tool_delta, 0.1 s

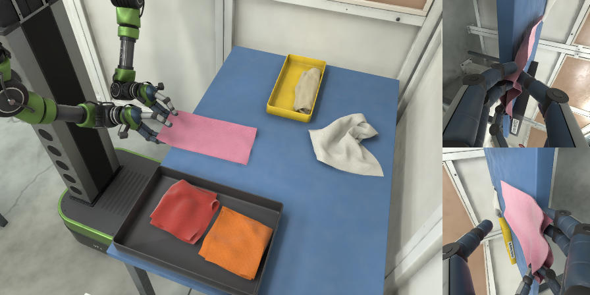R -186 848 808, 92 33 -22, -31 94 13, 66, tips 0 -42 146, 12 41 147, -12 41 147. L -170 868 914, 80 30 -52, 28 -95 -12, 0, tips 0 5 146, 12 -7 147, -12 -5 148. Base. Camera 892, 0 75 66, 100 0 0

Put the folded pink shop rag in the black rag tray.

R500501500500500500499t500502500i500498500m500498500 L500500500t500476486i500518491m500520489 B500500500
